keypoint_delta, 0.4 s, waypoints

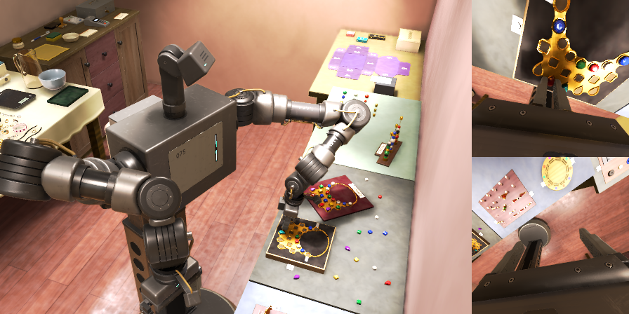R -122 803 548, 0 100 0, -66 0 -75, 110. L 185 1162 1149, -14 99 2, -18 0 -98, 13. Camera 1206, 0 60 80, 100 0 0

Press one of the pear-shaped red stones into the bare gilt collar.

R500500500499499500499499500 L500500500501500504499500495
